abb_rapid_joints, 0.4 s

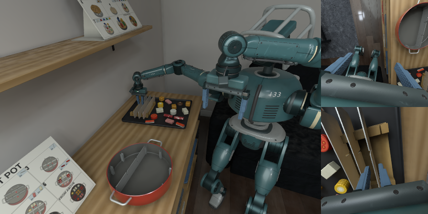R joints 80 113 -95 64 -80 79 -73, 123 -762 65, 0 0 -100, 39 -92 0, 22. L joints 143 -4 -114 60 -32 98 -123, 413 -52 402, 0 0 -100, 0 -100 0, 110. Torso joints 317. Base. Camera 919 112 725, -65 -56 -52, -62 78 -6
T_ROB_R: MoveAbsJ [79.9,112.7,-95.2,63.6,-80.0,78.9,-73.1], vmax, fine, tool0;
T_ROB_R: g_MoveTo 21.9;
T_ROB_L: MoveAbsJ [143.0,-4.1,-114.2,60.4,-32.0,97.6,-123.5], vmax, fine, tool0;
T_ROB_L: g_MoveTo 110.0;
Set_torso [317.2];
Set_base [0.0,0.0,0.0];

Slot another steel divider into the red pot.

T_ROB_R: MoveAbsJ [82.4,112.0,-99.1,63.0,-80.0,77.1,-73.3], vmax, fine, tool0;
